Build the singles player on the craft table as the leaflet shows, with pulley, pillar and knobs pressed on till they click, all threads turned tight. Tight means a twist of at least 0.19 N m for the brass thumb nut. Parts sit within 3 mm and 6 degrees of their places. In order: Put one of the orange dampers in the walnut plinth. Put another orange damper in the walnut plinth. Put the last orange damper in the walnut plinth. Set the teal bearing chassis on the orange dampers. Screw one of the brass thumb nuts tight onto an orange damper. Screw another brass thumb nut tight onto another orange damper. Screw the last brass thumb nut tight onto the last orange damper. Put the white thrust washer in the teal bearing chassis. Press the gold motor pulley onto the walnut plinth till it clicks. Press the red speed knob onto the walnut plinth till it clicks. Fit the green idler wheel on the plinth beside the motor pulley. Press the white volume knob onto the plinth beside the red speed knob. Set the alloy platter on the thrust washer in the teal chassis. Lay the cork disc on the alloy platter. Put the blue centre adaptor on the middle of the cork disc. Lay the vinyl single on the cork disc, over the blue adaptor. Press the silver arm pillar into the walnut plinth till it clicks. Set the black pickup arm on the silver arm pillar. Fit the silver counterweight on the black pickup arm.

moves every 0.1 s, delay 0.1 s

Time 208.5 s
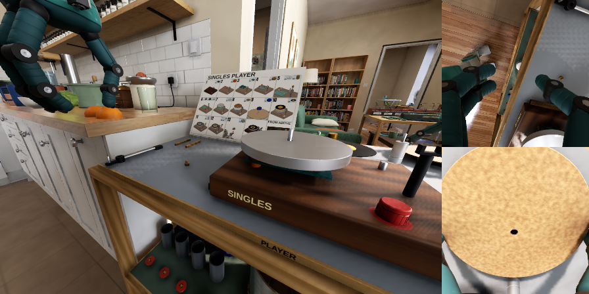C519 R649536336500600499500499400126t500408634i512590636m488589637e624469268 L449499307500600500527500596050t500534645i512467647m488468647e381450276 E500519

hold
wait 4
R501500500
Ri500495503m500498501
hold
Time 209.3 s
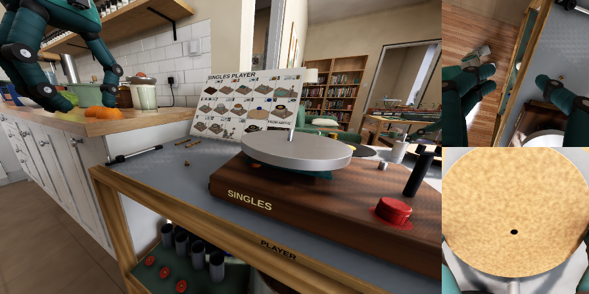C519 R650536336500600499500499400126t500408634i512590636m488589637e624468268 L449499307500600500527500596050t500534645i512467647m488468647e381450276 E500519

hold
R500488500
R499475499
R496467498
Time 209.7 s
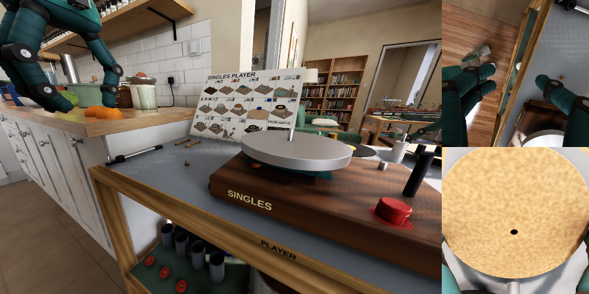C519 R649532336500600499500499400126t500408634i512589636m488589637e624466267 L449499307500600500527500596050t500534645i512467647m488468647e381450276 E500519

R492466498
R485468497
R478472496
R473477494
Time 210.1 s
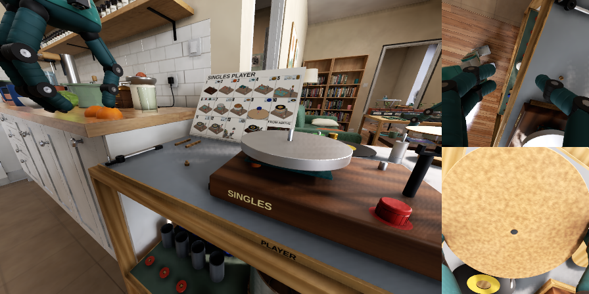C519 R646520335500600499500499400126t500408634i512589636m488589636e625461265 L449499307500600500527500596050t500534645i512467647m488468647e381450276 E500519

R469483493
R466489493
R465493493
R464495492
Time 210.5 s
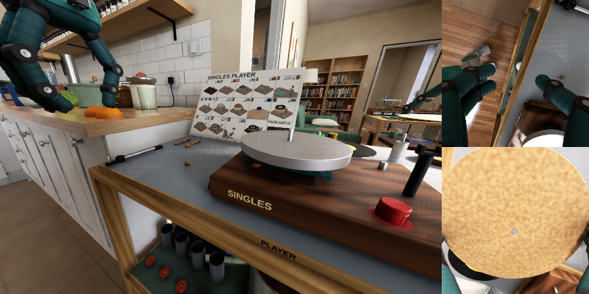C519 R633512333500600499499499400126t500408634i512589636m488589636e628457260 L449499307500600500527500596050t500534645i512467647m488468647e381450276 E500519

R464496492
R464497493
R465497493
R464497493e499496502
